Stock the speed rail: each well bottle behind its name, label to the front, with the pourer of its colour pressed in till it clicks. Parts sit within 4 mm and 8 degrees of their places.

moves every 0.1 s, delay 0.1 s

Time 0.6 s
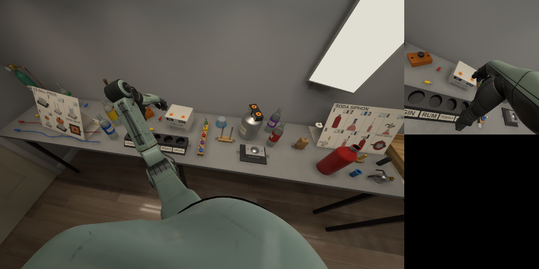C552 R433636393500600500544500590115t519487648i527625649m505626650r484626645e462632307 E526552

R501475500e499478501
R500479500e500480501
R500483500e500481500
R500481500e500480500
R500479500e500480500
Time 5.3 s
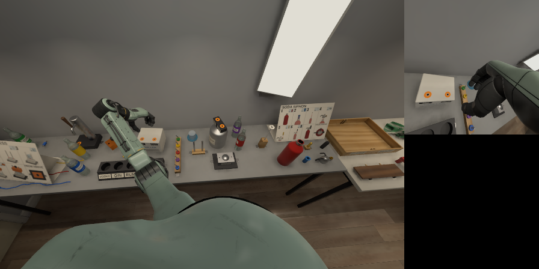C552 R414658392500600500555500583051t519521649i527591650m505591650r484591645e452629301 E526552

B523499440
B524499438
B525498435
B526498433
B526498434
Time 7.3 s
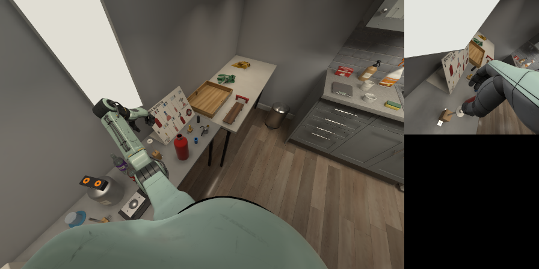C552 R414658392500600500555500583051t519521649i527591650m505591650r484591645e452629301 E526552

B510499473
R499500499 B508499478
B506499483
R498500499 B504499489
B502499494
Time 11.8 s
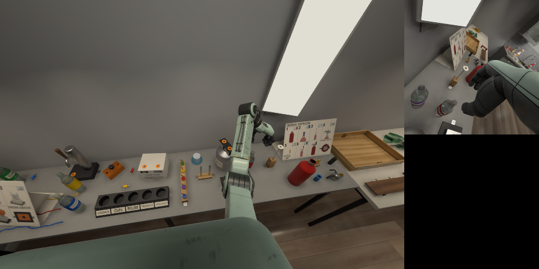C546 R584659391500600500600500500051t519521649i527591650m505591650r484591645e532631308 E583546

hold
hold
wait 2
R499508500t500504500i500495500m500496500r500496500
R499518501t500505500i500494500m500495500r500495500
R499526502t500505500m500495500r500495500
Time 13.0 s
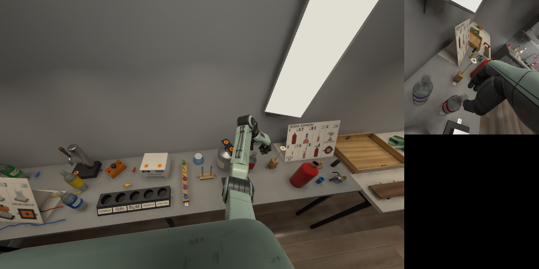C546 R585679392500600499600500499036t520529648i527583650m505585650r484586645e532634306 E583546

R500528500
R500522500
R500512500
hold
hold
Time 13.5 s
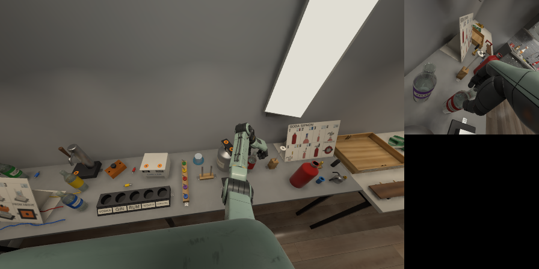C546 R585691392500600500600500499038t519528649i527585650m505585650r484586645e531635305 E583546

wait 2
Rt500504500i500497500m500497500r500496500
Rt500505500i500495500m500495500r500495500
Rt500505500m500495500r500495500
Rt500504500i500495500m500495500r500495500
Rt500504500i500495500m500495500r500495500
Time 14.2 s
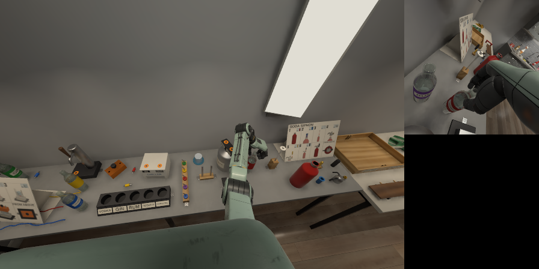C546 R585691392500600500600500499029t520532649i527581650m505581650r484581645e531635305 E583546

Rt500504500i500495500m500495500r500495500
Rt500504500i500495500m500495500r500495500
Rt500504500i500495500m500495500r500495500
Rt500501500i500499500m500499500r500495500
Rt501510497i500495498m500498498
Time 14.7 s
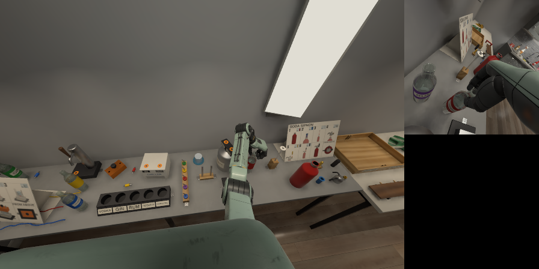C546 R585691392500600500600500499019t520536649i527575650m505575650r484574646e531635305 E583546

Rt502520493i500490496m500495497
Rt502526491i500486495m500492497
Rt502524491m500492497
Rt501517495i499489497m501493498r500499500
Rt501515495
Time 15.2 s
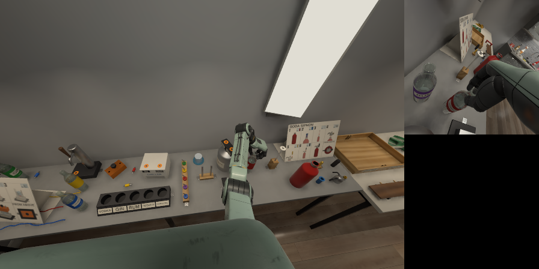C546 R585691392500600500600500499015t520540648i528574650m505575650r484570645e531635304 E583546

hold
hold
R499492500
R499484499
R500478500500496500500t501519494i499488496
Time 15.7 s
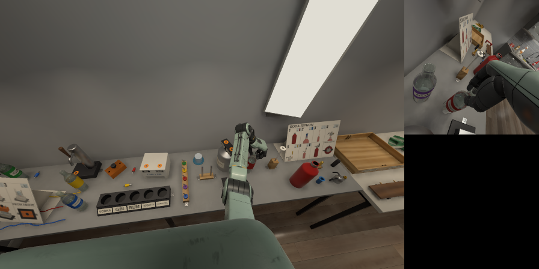C546 R585690392500600500600500499016t520539648i527574650m506575650r484569645e531635304 E583546

R500475499500492500500t501521492i499487495m500492496
R500475498500488500500t502524492i499485495m500491496
R500477497500485500500
R499480496500483500500
R499482496500482500500
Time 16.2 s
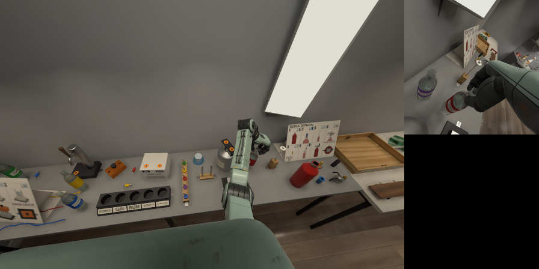C546 R584678391500600500599500517015t520540648i527574650m505575650r484569645e531639301 E583546

R498484495500481500500
R497486493500482500500
R497488491500482500500
R498488491500482500500
R497490490500482501500
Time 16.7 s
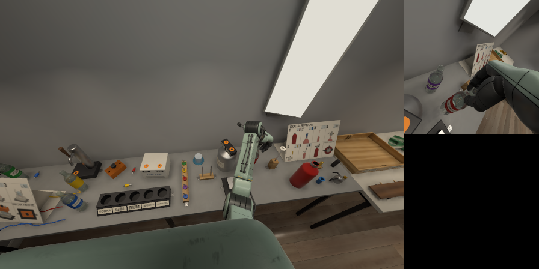C546 R583671388501600500586500551015t520540648i527574650m505575650r484569645e533645293 E583546

R497490490500482501500
R496492489500482500500
R496492489501482500500
R496493488500482501500
R496492487500482501500
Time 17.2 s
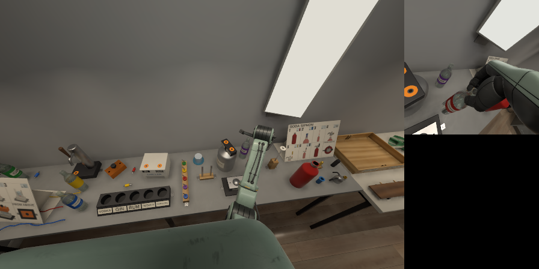C546 R581667382501600500563499578015t520540648i527574650m505575650r484569645e535650286 E583546

R495492486500482501500t501523491i500485494
R496493486500482500500
R496493486500482500500
R495492486499482501500
R495492486499481501500
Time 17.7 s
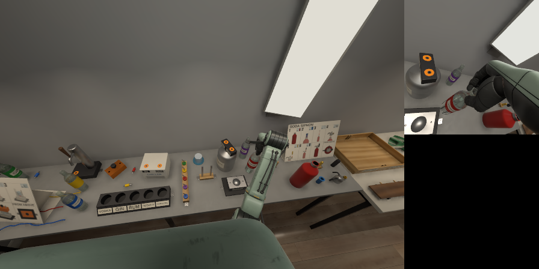C546 R579663375501600501532499595015t520540648i528573650m505575650r484569645e538652281 E583546

R495493486500481501500
R496493485500482501500
R496492485499482501500
R495492486499482501500
R495493487500483500500
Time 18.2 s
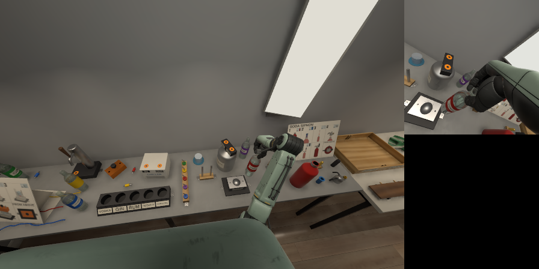C546 R576660368500600501500499600015t520540648i528573650m505575650r484569645e543652278 E583546

R496493489500484500500
R497494490499486501500
R498495492499489501500
R498496494499492501500
Rt502522492i499486495m501490495
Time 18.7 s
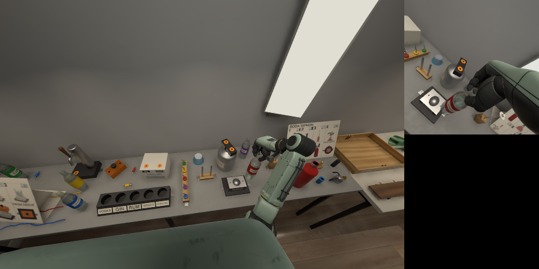C546 R574657362500600501468499595015t520540648i528573650m505575650r484569645e546650278 E583546

R499497499500499500500
hold
R500498499
hold
hold
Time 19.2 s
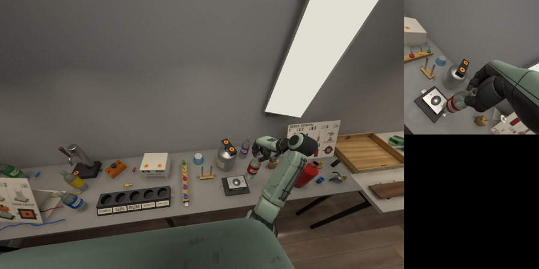C546 R574657361500600500465500594015t520540648i527573650m505575650r484569645e547650279 E583546

B499500500
B496500500
B492500500
B488500500
B484500500
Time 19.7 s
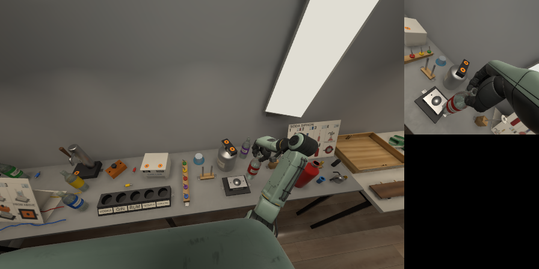C546 R574657361500600500465500594015t520540648i527573650m505575650r484569645e546650278 E583546

B480500500
B476500500
B472500500
B468500501
B465500501
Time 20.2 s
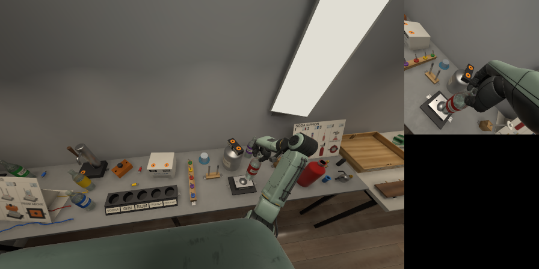C546 R574657361500600500465500594015t520540648i527573650m505575650r484569645e547650279 E583546

B462500500
B458500500
B455500500
B452500499
B449500499
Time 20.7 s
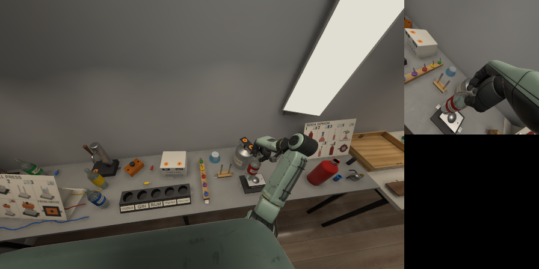C546 R574657361500600500465500594015t520540648i527573650m505575650r484569645e547650279 E583546

B446500500
B444500500
B442500500
B441500499
B439500499
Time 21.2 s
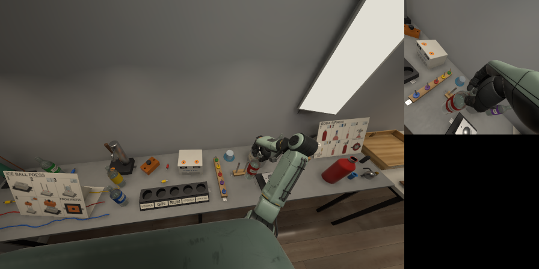C546 R574657361500600500465500594015t520540648i527573650m505575650r484569645e547650279 E583546

B437500500
B436500500
B435500500
B434500499
B434500499
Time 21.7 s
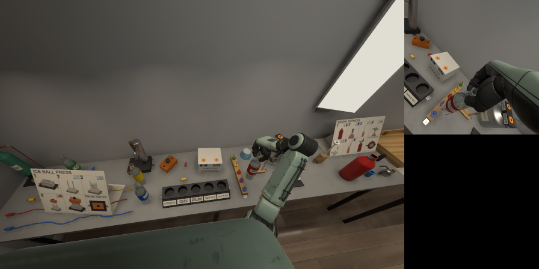C546 R574657361500600500465500594015t520540648i527573650m505575650r484569645e547650279 E583546

B434500499
B434500500
B435500500
B435500500
B436500500
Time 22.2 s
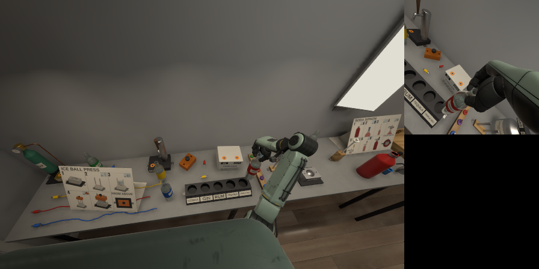C546 R574657361500600500465500594015t520540648i527573650m505575650r484569645e547650279 E583546

B438500499
B439500499
B440500500
B442500500
B444500500
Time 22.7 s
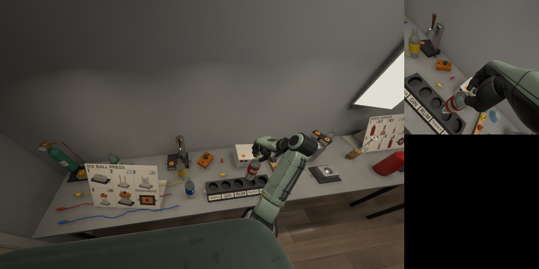C546 R574657361500600500465500594015t520540648i527573650m505575650r484569645e547650279 E583546

B446500499
B449500499
B452500500
B455500500
B458500500
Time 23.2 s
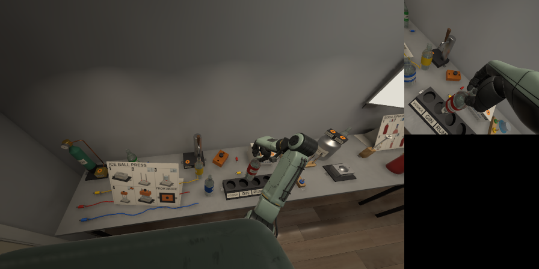C546 R574657361500600500465500594015t520540648i527573650m505575650r484569645e547650279 E583546

B462500500
B465500500
B468500500
B472500499
B476500499
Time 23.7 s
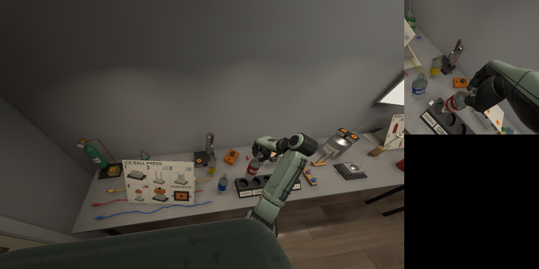C546 R574657361500600500465500594015t520540648i527573650m505575650r484569645e547650279 E583546

B480500500
B484500500
B488500500
B491500500
hold
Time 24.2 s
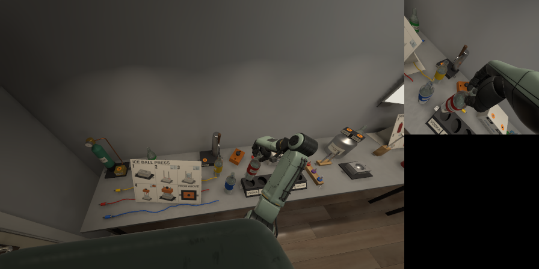C546 R574657361500600500465500594015t520540648i527573650m505575650r484569645e547650279 E583546

hold
hold
R501499500
Rt503522492i499485495
hold
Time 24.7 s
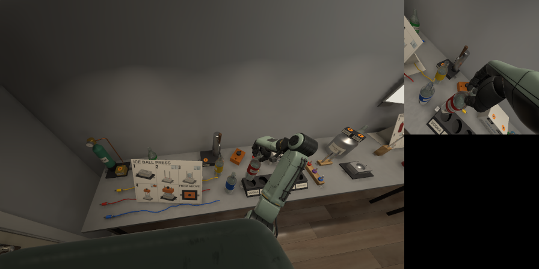C546 R574657361500600500465500594015t520540648i527573650m505575650r484569645e547650279 E583546

hold
hold
hold
R502500500
R503503500
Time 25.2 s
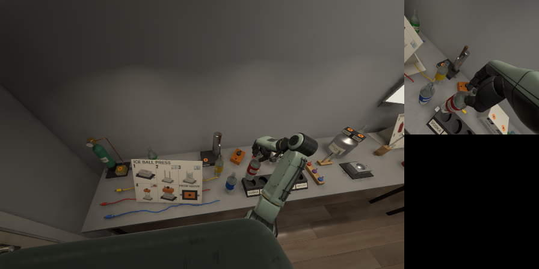C546 R574657361500600500465500594015t520540648i527573650m505575649r484569645e547650279 E583546

R506508500
R510514501
R513520501500499500500
R512523501
R509522501
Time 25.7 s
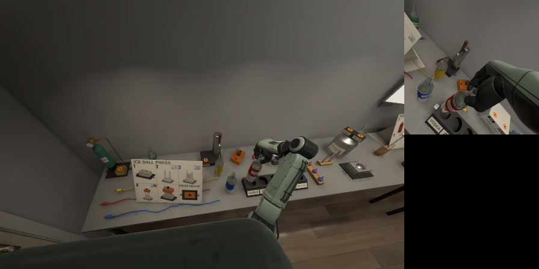C546 R578664362500600500464500593015t520540648i527573650m505575649r484569645e548650277 E583546

R506519500
R502513499
R500507499
hold
R500499500
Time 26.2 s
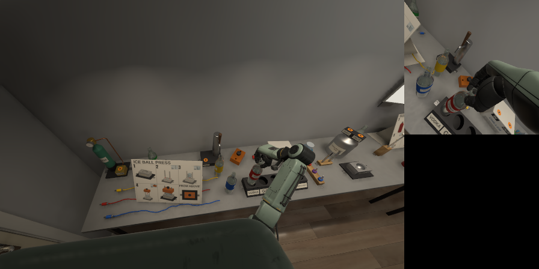C546 R581674362500600500464500593015t520540648i527573650m505575649r484569645e547652275 E583546

hold
hold
hold
hold
hold
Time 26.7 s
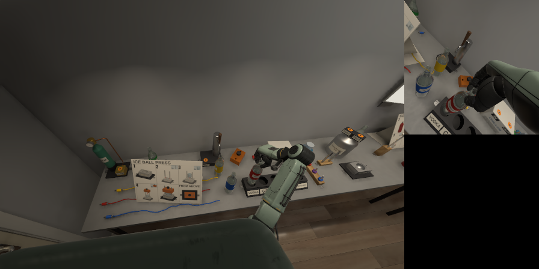C546 R581674362500600500464500593015t520540648i527573650m505575649r484569645e547652275 E583546

hold
R500502499
R499505498
R499507498500499500500t501522492m501490496
R499507498
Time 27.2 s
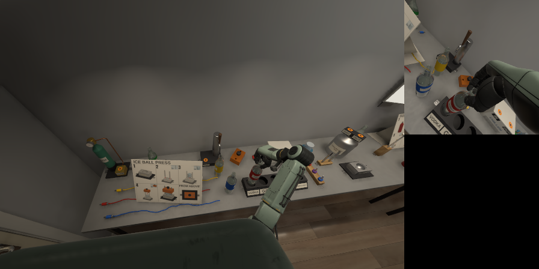C546 R581676362500600500464500593015t520540648i527573650m505575649r484569645e547652274 E583546

R500511499
R500513500
R500508500
hold
hold
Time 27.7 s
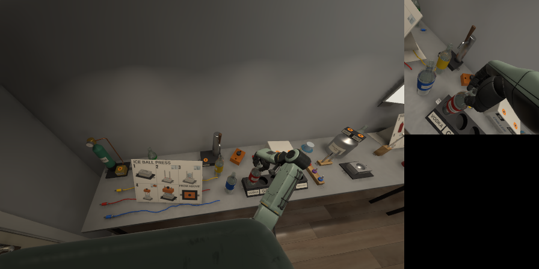C546 R581682361500600500463500593015t520540648i527573650m506575650r484569645e545653273 E583546

hold
hold
R499498499
R499497499
hold
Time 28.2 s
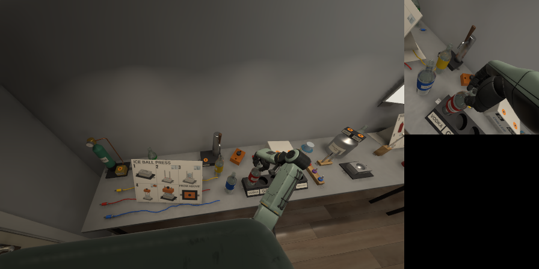C546 R581682361500600500463500593015t520540648i527573650m506575650r484569645e545653273 E583546

hold
hold
R500509499
R500519499
R500518499
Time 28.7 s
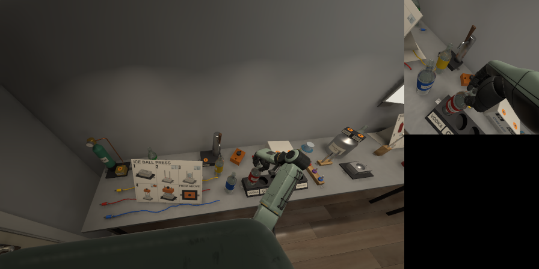C546 R581683361500600500463500593015t520540648i527573650m506575650r484569645e545654272 E583546

R500510500
R500504500
hold
hold
R499501499t501517495i500488496m500492497
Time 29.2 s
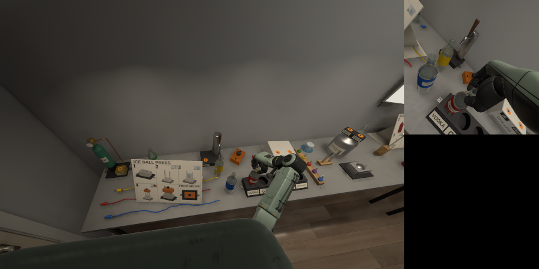C546 R581690361500600500463500593015t520539648i527573650m506575650r484569645e544655271 E583546

Rt500506499i500496499m500497499
Rt500499500i500501500m500501500
R500500500r500501500
Rt500500499i500501500m500501500r500502500
R500498500i500501500m500501500
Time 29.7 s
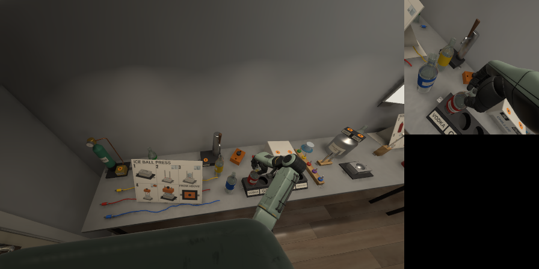C546 R581690361500600500463500593019t520537649i527574650m505576650r484569645e544655271 E583546

R500491500t500498500i500503500m500503500r500504500
R500483500t500493500i500508500m500508500r500509500
R499476500500501500500t500488500i500510500m500510500r500513500
R497473499500502500500t500485500i500511500m500511500r500514500
R489479497499504500500t500490500i500509500m500508500r500511500
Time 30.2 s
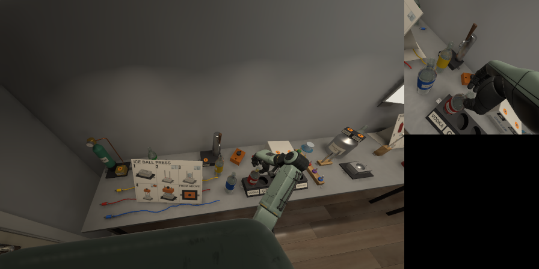C546 R581683361500600500464500593033t520531648i527582650m505583650r484579645e545654272 E583546

R479487494499507500500t500496500m500504500r500508500
R468495490500509500500
R460498489500510500500
R455500489500510500500
R455500490500510501500
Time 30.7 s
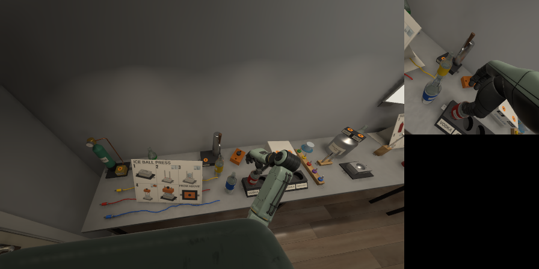C546 R567676358500600500477500597050t520522648i527591650m505591650r484591646e536659267 E583546

R458499492500510501500
R464498494500508500500
R474499495499506500500
R484501497499505501500
R493502498500503501500
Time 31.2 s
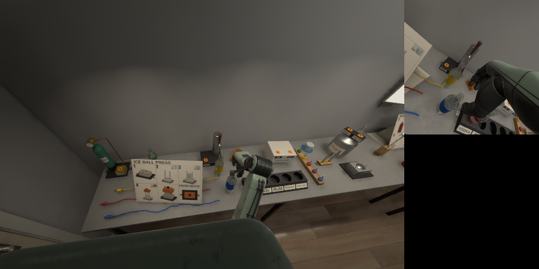C546 R547675353501600500494500600050t520522648i527591650m505591650r484591646e523664258 E583546

hold
hold
hold
hold
hold
hold
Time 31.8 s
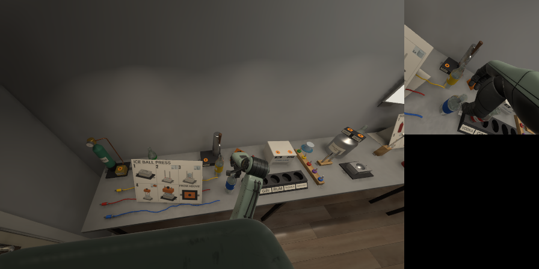C546 R545676353500600500497500600050t520522648i527591650m505591650r484591646e522665256 E583546

hold
hold
R500501501
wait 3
R500507500t500503501i500496500m500496500r500496500
R500516500t500505501i500495500m500495500r500495500
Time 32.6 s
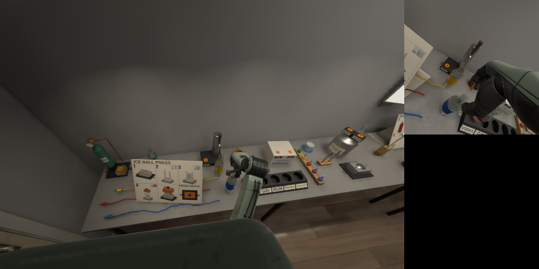C546 R545676353500600500497500600050t520522648i527591650m505591650r484591646e522665256 E583546

R499523500i500495500m500495500r500495500
R499527500t500505500i500495500m500495500r500495500
R500525500t500505500i500495500m500495500r500495500
R500520500t500505500i500495500m500495500r500495500
R500510500t500505500i500495500m500495500r500495500
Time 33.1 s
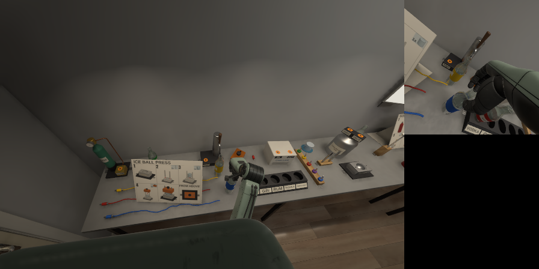C546 R545690353500600500497500600034t520529649i527582650m505582650r484583645e520666251 E583546

R500503499t500505500i500495500m500495500r500495500
Rt500505500i500495500m500495500r500495500
Rt500505500i500495500m500495500r500495500
Rt500505500i500495500m500495500r500495500
Rt499506500i500494500m500495500r500495500
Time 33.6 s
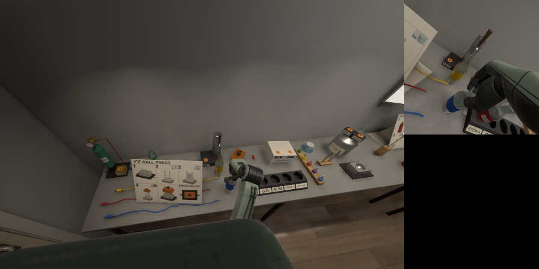C546 R545691353500600500497500600020t520536649i527575650m505575650r484575646e519666250 E583546

R500500500t500506498i500497499m500499499r500495500
Rt501516495i499493497m500496498r500496500
Rt502525491i499488495m500493497
Rt502519493i499489496m500494497
Rt501517494m501492497r500499500
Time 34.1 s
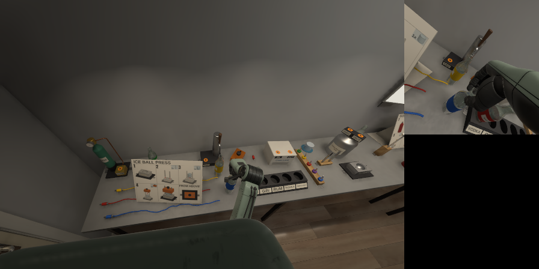C546 R545691353500600500497500600016t520540648i527574650m505575650r484569646e519666250 E583546

hold
Rt501517495
hold
R500498500
hold
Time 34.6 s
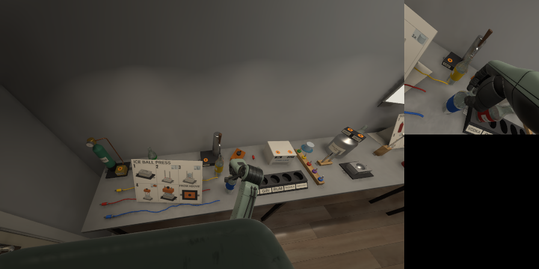C546 R545691353500600500497500600016t520539648i527573650m505575650r484569646e519666250 E583546

hold
R500494500t502522493i500487496m500492497
R500489499t502524491i500486495m500491496
R501482499500502500500t502525491i499485495m501490496
R503475498500505500500i499484495r500499500
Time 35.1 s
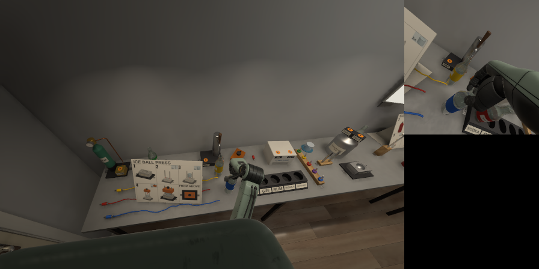C546 R545688353500600500497500600015t520540648i528573650m504575650r484569646e519666250 E583546

R508467496500508500500m501489496
R514463492500511500500
R523465487500514500500
R532469483499516500500
R540475482499517500500
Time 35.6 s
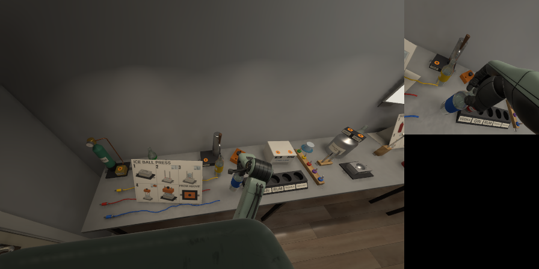C546 R553671349500600501518499598014t520540648i528573650m505574650r484568646e522665254 E583546

R545481482500517499500
R549487485499517499500
R551492490499518500500
R552496496499518500500
R553499502500518499500
